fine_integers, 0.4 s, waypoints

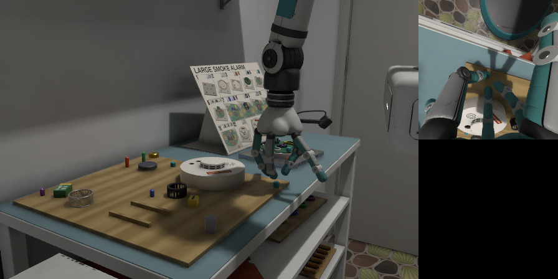R 369 -182 51, 0 0 -100, 71 71 0, 23, tips 0 -20 147, 113 -37 129, 11 16 147, -12 16 146, -113 -36 129. Base. Camera 187 655 326, 38 -90 -23, -92 -39 0
36880,-18173,5050,-12028,-28983,-23,2275,0,-1954,14656,11272,-3661,12900,1108,1552,14678,-1170,1561,14630,-11301,-3637,12912,0,0,0

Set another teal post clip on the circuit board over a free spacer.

36949,-18416,2526,-12016,-28987,-30,2300,0,-1965,14657,11241,-3688,12927,1121,1555,14675,-1172,1576,14628,-11301,-3628,12924,-1,0,0
